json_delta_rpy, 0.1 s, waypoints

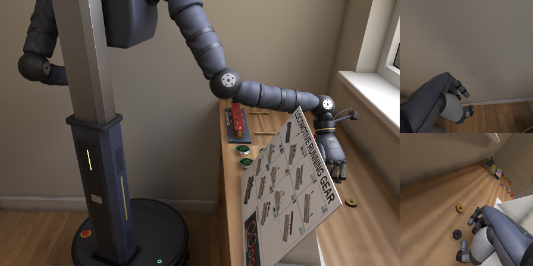R 33 -767 800, 0 0 -100, -85 -52 0, 22, tips 17 21 106, 17 72 107, 7 43 74, -10 40 66, -22 39 59. L 204 317 749, 0 0 -100, -70 -72 0, 10, tips 15 -29 124, 15 -64 126, 6 -44 74, -10 -40 66, -22 -39 59. Base. Camera -894 -719 1418, 80 34 -49, 40 -92 1

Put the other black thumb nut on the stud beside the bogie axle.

{"right": {"position": {"x": -2.0, "y": -3.6, "z": -19.2}, "rotation": {"roll": 0.1, "pitch": 0.1, "yaw": 0.3}, "thumb": {"thumb_x": -0.1, "thumb_y": -0.2, "thumb_z": 0.0}, "index": {"index_x": -0.2, "index_y": 0.1, "index_z": 0.0}, "middle": {"middle_x": 0.0, "middle_y": 0.0, "middle_z": 0.1}, "ring": {"ring_x": -0.1, "ring_y": 0.3, "ring_z": -1.3}, "little": {"little_x": 0.3, "little_y": -0.1, "little_z": -0.3}}, "left": {"position": {"x": 0.2, "y": 0.3, "z": -0.1}, "rotation": {"roll": 0.0, "pitch": 0.0, "yaw": -0.5}, "thumb": {"thumb_x": -0.1, "thumb_y": 0.5, "thumb_z": 0.1}, "index": {"index_x": 0.2, "index_y": 0.3, "index_z": -0.9}, "middle": {"middle_x": -0.1, "middle_y": 0.2, "middle_z": -1.8}, "ring": {"ring_x": 0.0, "ring_y": 0.0, "ring_z": 0.2}, "little": {"little_x": 0.3, "little_y": -0.2, "little_z": -0.4}}}
